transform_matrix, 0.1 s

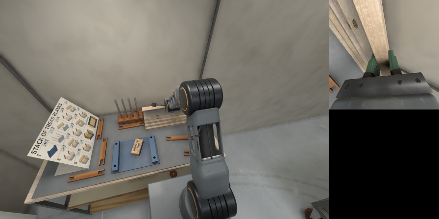R 627 7 217, 72 1 -69, 69 0 72, 24. Base. Head -12 46. Camera 20 150 817, 68 -14 -72, -20 -98 0
matrix: -0.007 0.695 0.719 0.627 1.000 0.003 0.007 0.007 0.003 0.719 -0.695 0.217; gripper: 0.024
base: 0.000 0.000 0.000
head: -0.203 0.798

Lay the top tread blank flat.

matrix: -0.009 0.563 0.826 0.619 1.000 0.004 0.008 0.007 0.002 0.826 -0.563 0.203; gripper: 0.000
head: -0.204 0.797
